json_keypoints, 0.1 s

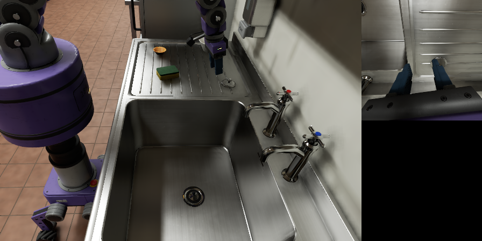R 673 79 1022, 22 4 -97, -19 98 0, 44. Base. Camera 460 -706 1472, 8 73 -68, 100 -6 5
{"arm": {"points": [646.6, 73.9, 1139.2, 679.7, 47.6, 1022.3, 667.3, 110.8, 1022.4]}, "base": [0.0, 0.0, 0.000]}

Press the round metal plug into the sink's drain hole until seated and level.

{"arm": {"points": [679.8, 114.9, 1127.6, 716.3, 89.2, 1011.7, 703.3, 152.4, 1011.5]}, "base": [0.0, -0.1, 0.000]}
